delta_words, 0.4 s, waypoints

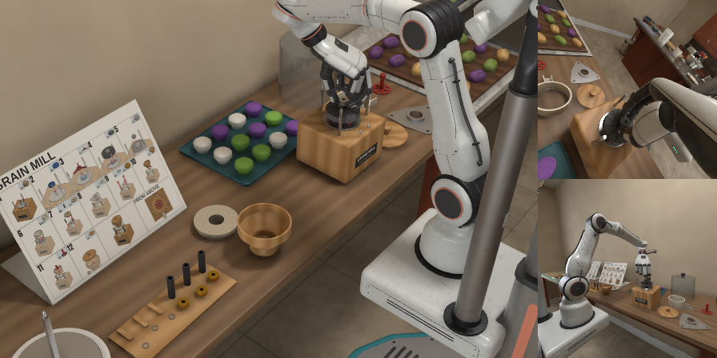R 202 1078 1654, 0 100 0, 99 0 -13, 17, tips 20 48 176, 34 85 178, 9 86 177, -14 58 84, -31 58 76. Base. Camera 1275, 1 63 78, 100 -1 0

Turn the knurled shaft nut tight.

R right 1 up 1 tipnear 1 cw 4 open 7t500497500i500504500m500504500r500500502l501499502 B500500500
